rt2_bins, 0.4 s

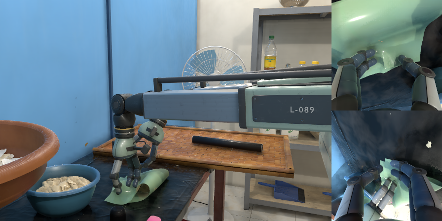R 719 -108 45, 33 46 -82, -81 -32 -50, 15, tips 0 -17 145, 12 16 146, -12 16 146. L 689 19 20, -4 8 -100, 11 99 8, 49, tips 0 34 146, 12 -33 147, -12 -30 146. Camera 256 807 415, 35 -92 -18, -93 -36 0

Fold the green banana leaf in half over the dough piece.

0 126 127 128 128 128 128 224 128 128 128 128 128 128 128 128 128 128 128 128 130 127 128 152 128 128 128 128 128 128 128 125 129
